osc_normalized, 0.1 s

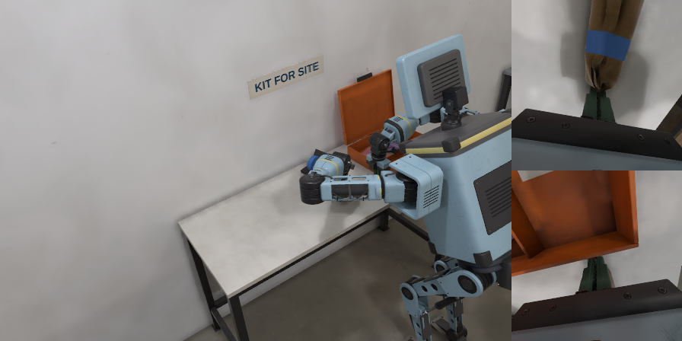R 442 28 17, 0 0 -100, -100 -3 0, 3. L 436 259 17, 1 1 -100, -100 -1 -1, 3. Base. Camera -715 1165 1213, 76 -33 -56, -48 -87 -13

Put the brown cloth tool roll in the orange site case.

[0.001, 0.003, 0.018, 0.000, 0.000, 0.000, 0.94, -0.001, -0.003, 0.019, 0.000, 0.000, 0.000, 0.92, 0.000, 0.000, 0.000]
